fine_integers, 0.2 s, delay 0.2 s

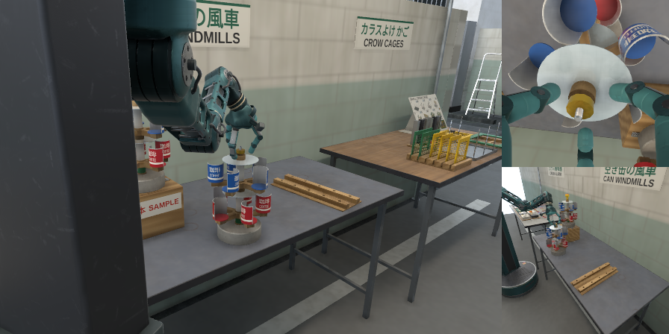R 675 157 312, 19 14 -97, -59 81 0, 60, tips 0 -39 152, 33 19 152, -33 19 152. Base. Camera -356 -364 643, 86 40 -32, 43 -90 2
67533,15750,31184,-8997,27750,1074,6005,0,-3879,15188,3253,1878,15206,-3343,1930,15198,0,0,0

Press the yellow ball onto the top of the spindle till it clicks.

66359,16558,35495,-9441,27789,784,6046,0,-3860,15185,3269,1894,15178,-3323,1941,15205,15,0,-2
